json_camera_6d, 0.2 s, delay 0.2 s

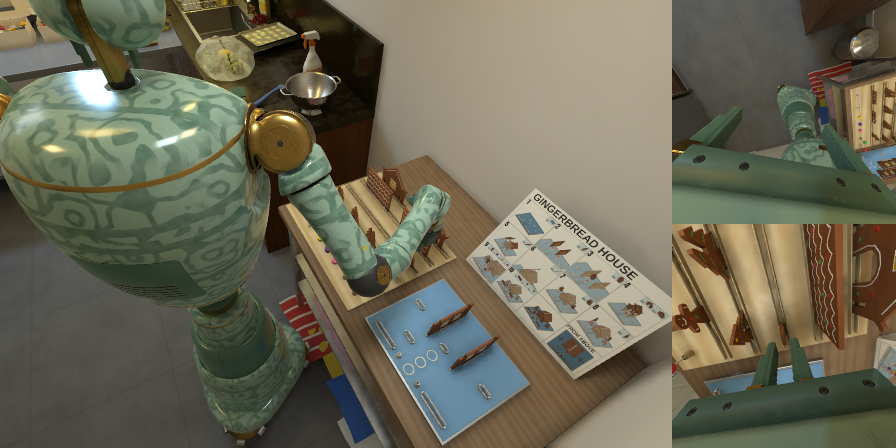R 236 77 1046, -3 63 77, 88 -35 32, 18. L -545 -395 847, -3 64 77, 100 5 0, 110. Base. Camera 942, 3 -64 -77
{"right": {"position": [0.236, 0.077, 1.046], "rotation": [-0.472, -0.693, 0.546, 0.881, -0.346, 0.322], "gripper": 0.018}, "left": {"position": [-0.545, -0.395, 0.847], "rotation": [0.034, -0.771, 0.636, 0.999, 0.048, 0.004], "gripper": 0.110}, "base": [0.000, 0.000, 0.000]}

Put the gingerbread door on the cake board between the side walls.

{"right": {"position": [0.235, 0.082, 1.052], "rotation": [-0.470, -0.690, 0.551, 0.882, -0.342, 0.325], "gripper": 0.018}, "left": {"position": [-0.545, -0.395, 0.847], "rotation": [0.034, -0.771, 0.636, 0.999, 0.048, 0.004], "gripper": 0.110}, "base": [0.000, 0.000, 0.000]}
